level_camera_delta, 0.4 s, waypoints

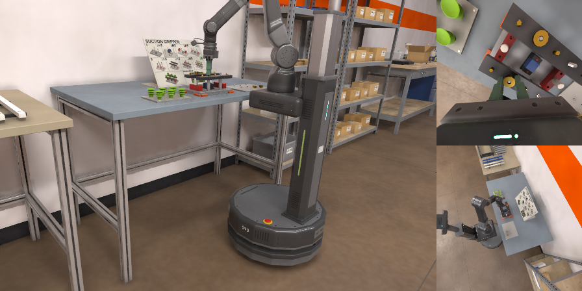R -41 188 1698, 0 100 0, 14 0 99, 24. Base. Camera 1153, 1 33 94, 100 -5 0

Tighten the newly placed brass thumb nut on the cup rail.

R500499500500571500476 B500500500
